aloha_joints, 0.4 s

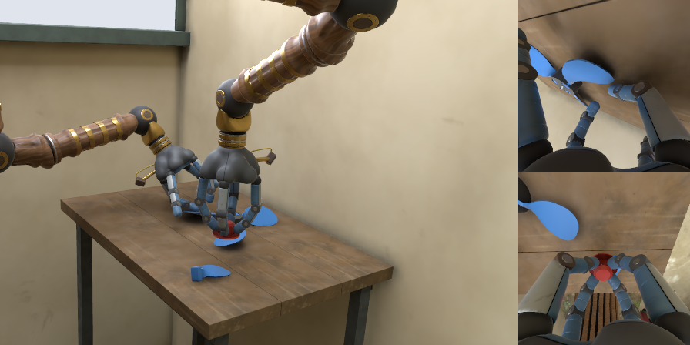R joints 30 87 -124 115 72 -61 -133, 522 -82 99, -1 0 -100, -73 -69 1, 29, tips 0 -25 178, 23 0 179, 0 23 178, -25 0 178. L joints 84 12 -77 99 46 -79 -58, 657 234 35, 40 -52 -75, -46 60 -66, 30, tips 0 25 179, 146 0 157, 0 -25 179, -143 0 160. Torso joints 472. Base. Camera -171 -1041 550, 60 75 -27, 79 -61 7
[1.467, 0.202, -1.337, 1.735, 0.808, -1.381, -1.009, 0.16, 0.000, 0.025, 0.179, 0.146, 0.000, 0.157, 0.000, -0.025, 0.179, -0.143, 0.000, 0.160, 0.528, 1.519, -2.161, 2.003, 1.251, -1.071, -2.327, 0.15, 0.000, -0.025, 0.178, 0.023, 0.000, 0.179, 0.000, 0.023, 0.178, -0.025, 0.000, 0.178, 0.472, 0.000, 0.000, 0.000]

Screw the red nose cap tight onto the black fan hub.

[1.468, 0.202, -1.337, 1.736, 0.808, -1.382, -1.009, 0.15, 0.000, 0.024, 0.178, 0.146, 0.000, 0.158, 0.000, -0.025, 0.179, -0.147, 0.000, 0.157, 0.326, 1.483, -2.074, 1.738, 1.380, -1.095, -2.557, 0.07, 0.000, -0.006, 0.168, -0.005, 0.000, 0.161, 0.000, -0.005, 0.161, 0.003, 0.000, 0.162, 0.472, 0.000, 0.000, 0.000]
